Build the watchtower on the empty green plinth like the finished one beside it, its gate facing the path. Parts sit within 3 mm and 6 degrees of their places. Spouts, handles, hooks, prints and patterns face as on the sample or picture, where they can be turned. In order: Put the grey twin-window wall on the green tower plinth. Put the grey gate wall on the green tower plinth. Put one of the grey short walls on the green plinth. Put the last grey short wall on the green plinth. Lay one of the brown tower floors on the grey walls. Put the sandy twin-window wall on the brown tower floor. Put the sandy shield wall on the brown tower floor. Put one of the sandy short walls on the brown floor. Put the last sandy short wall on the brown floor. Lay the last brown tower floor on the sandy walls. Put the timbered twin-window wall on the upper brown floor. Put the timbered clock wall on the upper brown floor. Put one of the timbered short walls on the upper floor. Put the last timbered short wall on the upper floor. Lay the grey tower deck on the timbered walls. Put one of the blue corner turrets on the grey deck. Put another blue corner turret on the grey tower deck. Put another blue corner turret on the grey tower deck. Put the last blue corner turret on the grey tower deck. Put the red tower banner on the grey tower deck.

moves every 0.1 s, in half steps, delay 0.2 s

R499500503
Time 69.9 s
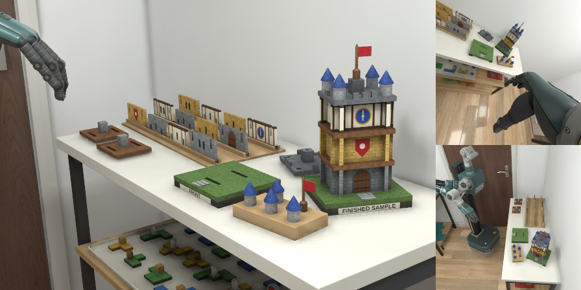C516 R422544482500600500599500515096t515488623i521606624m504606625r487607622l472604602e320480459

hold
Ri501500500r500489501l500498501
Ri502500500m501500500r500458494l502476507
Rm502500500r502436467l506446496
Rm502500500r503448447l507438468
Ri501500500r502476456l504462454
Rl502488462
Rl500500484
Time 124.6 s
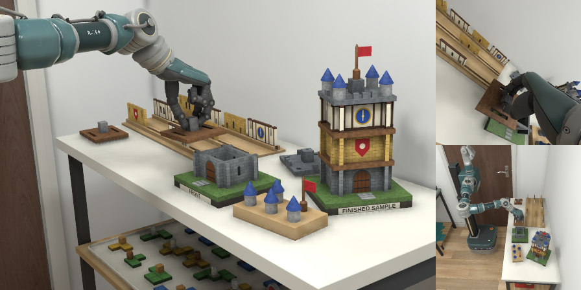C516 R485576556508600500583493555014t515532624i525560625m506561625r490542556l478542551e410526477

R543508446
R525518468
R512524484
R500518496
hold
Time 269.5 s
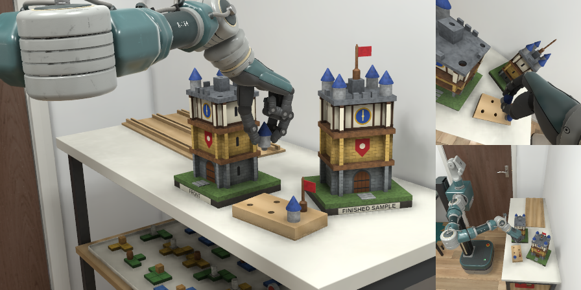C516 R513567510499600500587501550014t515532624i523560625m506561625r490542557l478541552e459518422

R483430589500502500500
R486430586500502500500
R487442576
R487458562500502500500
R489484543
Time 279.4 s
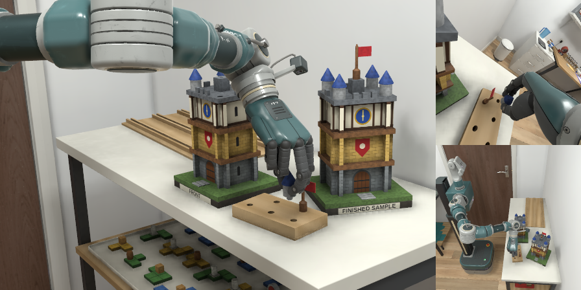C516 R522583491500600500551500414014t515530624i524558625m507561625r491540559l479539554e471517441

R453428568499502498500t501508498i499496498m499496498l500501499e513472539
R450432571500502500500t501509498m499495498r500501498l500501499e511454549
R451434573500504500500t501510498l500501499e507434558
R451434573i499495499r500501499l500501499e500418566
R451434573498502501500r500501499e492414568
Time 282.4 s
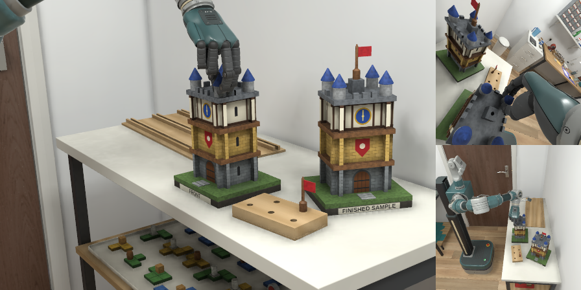C516 R498555530497600500547501412013t514531624i524557625m506561625r490543556l478542551e470487475

hold
Rt501507499i500498499m500497499
R497500499t500502500i500499500m500499500
Rt500499500i500501500m500501500
Rt500499500i500502500m500502500
R497500502t500498500i500502500m500502500
Rt500498500i500503500m500503500
R496496500t500494500i500509500m500506500r500499502l500499501
R497494499t501492500i500513500m500509500r500498503l501498503
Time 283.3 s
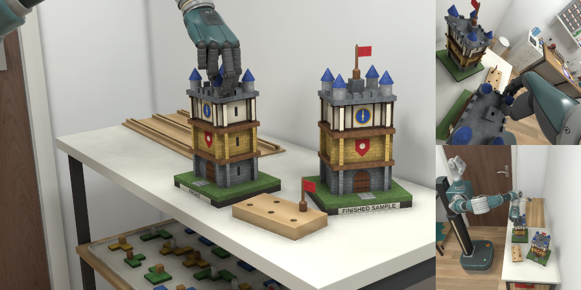C516 R498555530497600500547501412019t514528624i524560625m506563625r490543556l478542551e470487475

R497492499t501494500m500508500r500497505l500499503
R497492502r500499506l501499505
Rr500499505
R494492501r500500504l501499504
R493478499m501500500
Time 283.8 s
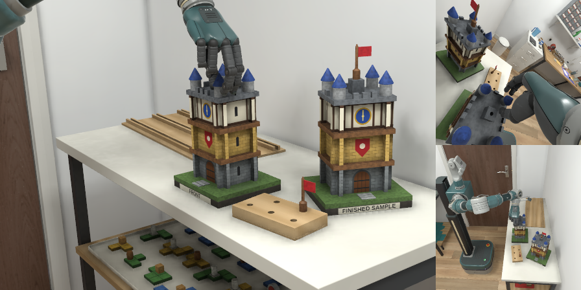C516 R497553530497600500547501412037t515521624i524573625m506573625r490540563l479540557e470486475

R495458498r500500502l500500502
R501440497l500500501
R505434493e486474492
R515452482500494500500e489482481
R525480470500488500500e496496468
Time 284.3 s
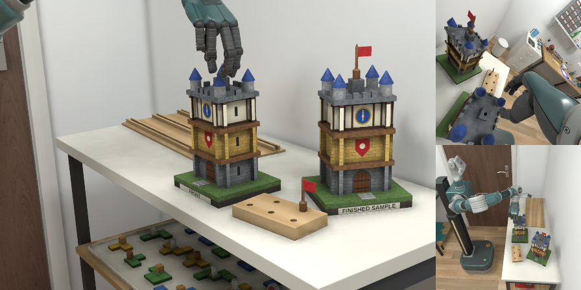C516 R497544529497600500547501412037t515520624i524573625m507573625r490540566l479539559e469484473

R529504466500476500500
R525516470499466498500
R520520478499460498500
R515518482499460498500
R514518483500460500500
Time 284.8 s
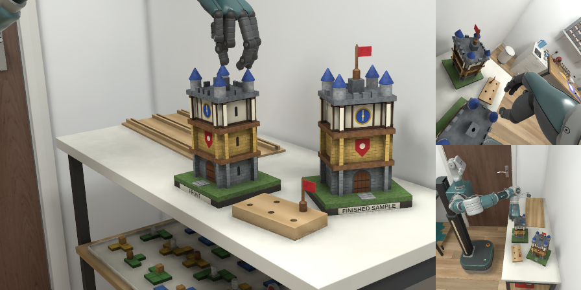C516 R505543522497600499566501425037t515520624i524573625m507573625r490540566l479539559e468483462

R514518483502460499500
R514518483502460499500e493518451
R513518482501460497500
R514518483499460498500
R514518483500462500500e499548445
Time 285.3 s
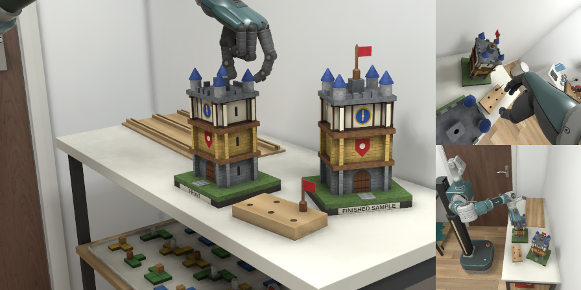C516 R509548517498600498588501453037t515520624i524573625m507573625r490540566l479539559e466488450

R514520483502462499500e497550445
R513520482502462499500
R513518482502460499500
R514518483500460500500
R514520483502460499500
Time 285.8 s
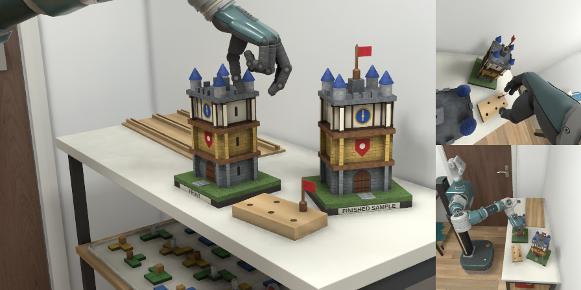C516 R513553513499600498599501486037t515520624i524573625m507573625r490540566l479539559e465498437

R514520483502460499500
R514518483502462499500
R515518482499462498500
R514518483499460498500
R514520483502460499500
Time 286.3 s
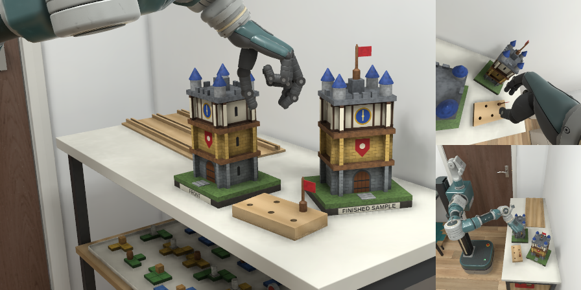C516 R518558508500600498598501521037t515520624i524573625m507573625r490540566l479539559e461506427

R514518483503460501500
R513518482502460499500
R514520483500460500500
R512522484500462500500
R513522486500462500500
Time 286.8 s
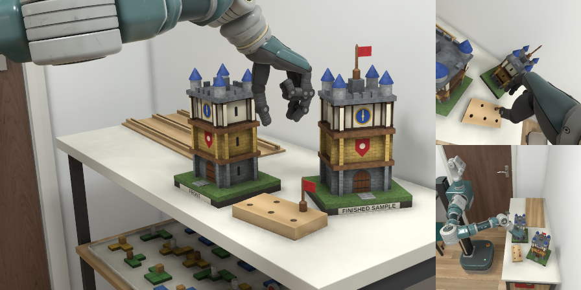C516 R522564504500600499584500554037t515520624i524573625m507573625r490540566l479539559e457513421

R510522485502460499500
R510522485502460499500
R508526486500460500500
R508526489500460500500
R509526491500460500500
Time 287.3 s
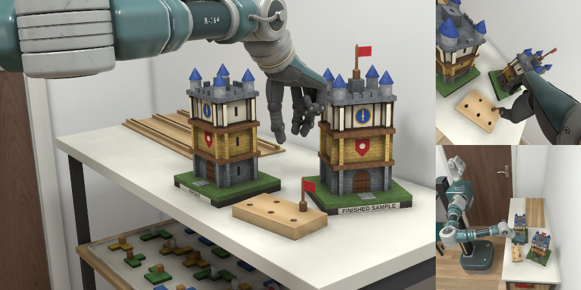C516 R525570500500600500560500580037t515520624i524573625m507573625r490540566l479539559e456516420

R509530491500460500500
R506536490500460500500
R506548490500466500500
R506558490500474500500
R503556494500486500500
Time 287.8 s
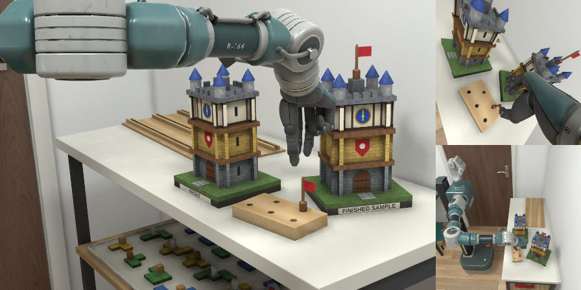C516 R528579497500600500530500595037t515520624i524573625m507573625r490540566l479539559e460518424

R499542498e509506511
R496522500
hold
hold
hold
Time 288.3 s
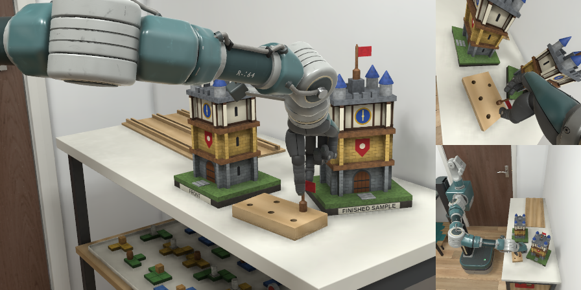C516 R529589496500600500525500597037t515520624i524573625m507573625r490540566l479539559e462519426

R496512497t500505500i500496500m500496500
R496524497499498498500
R495532498t500505500m500496500
R496528500t500504500i500496500m500496500
R496524500t500504500m500496500
R497516499t500504500i500496500m500496500
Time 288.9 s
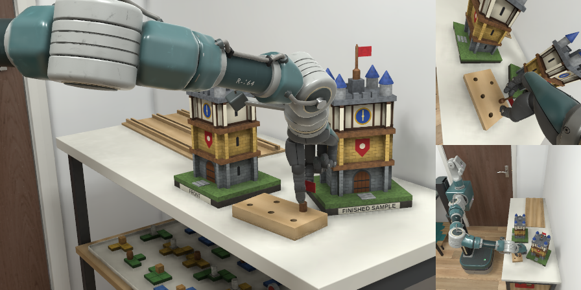C516 R528594496500600499524501597028t515525624i524569625m507569625r490540566l479539559e462521427

R497508499t500504500i500496500m500496500
R496502500t500504500i500496500m500496500
Rt500504500i500496500m500496500
Rt500504500i500496500m500496500
Rt500504500i500496500m500496500
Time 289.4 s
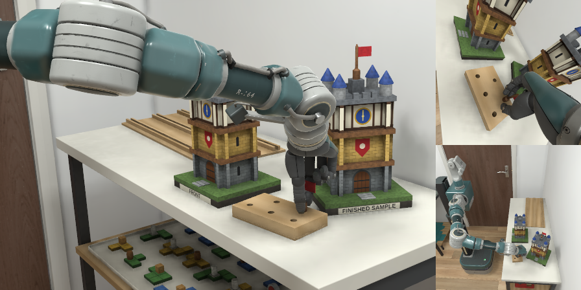C516 R528597495500600499524500597016t515531624i524563625m507562625r490540566l479539559e463522427

Rt500504500i500496500m500495500
Rt500504500i500496500m500501500
Ri500496500
Rt500499499i500496500
Rt499499500i500495500
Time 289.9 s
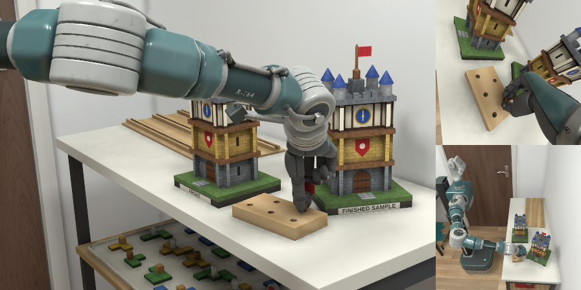C516 R528597496500600499524500597007t516536625i524557625m507560626r490540566l479539559e463522427

R498498501t500501500
Rt500506499i499499499m499498499r500500499
Rt500507498i499499499m499497499r500500497l500500498
hold
Rt500506499i499497499m500496499r500500497l501500497
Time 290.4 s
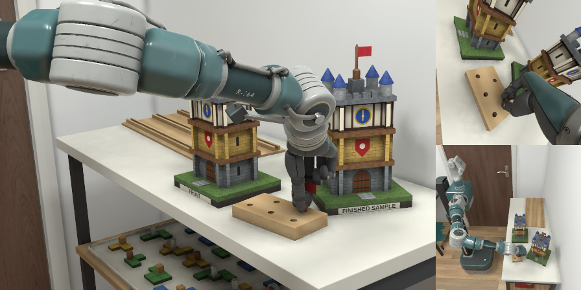C516 R528597495500600499524501597005t515537624i524554625m506561625r490540566l479539559e463522427

Rt500506499i499496499r500500497
Rt500506498l501501498
R497490502t500507498m500495499r500500497l500500498
R498474501m500495498r500500497l500500498
R497450502
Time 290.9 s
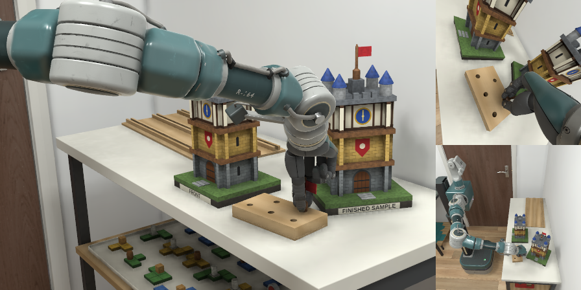C516 R528597495500600499524501597003t515538624i524553625m506561625r490540561l479540556e463521427

R497426502r499501498l500501498e490480490
R492408507e490474490
R491394512
R484392520500502500500r500501499l500501499
R476394532500506500500
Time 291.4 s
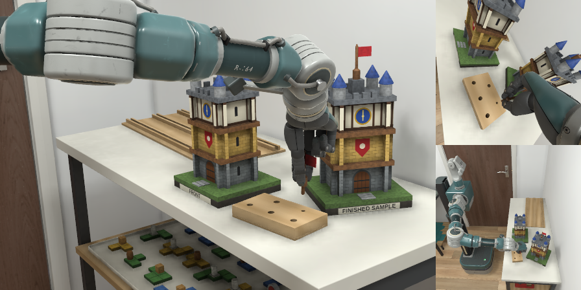C516 R528581496500600500524500597003t515538624i523553625m506560625r490541558l479540553e460517424

R468402545500506500500
R458414560500506500500
R449428572500506500500e506468515
R444440580500508500500
R441448583500508500500
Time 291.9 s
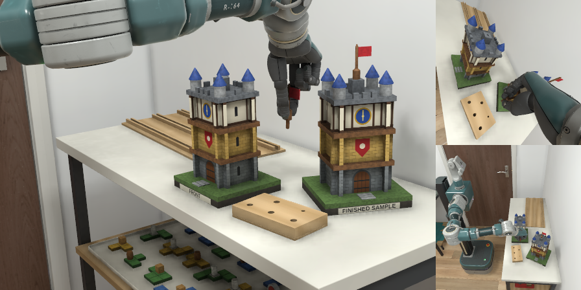C516 R521556507501600500528500596003t515538624i523553625m506560625r490542557l478541552e460511425

R439452584501508502500
R439452584501506502500e516464537
R440452586500506500500e514456542
R444464580500506500500e514458545
R449482569e513470539
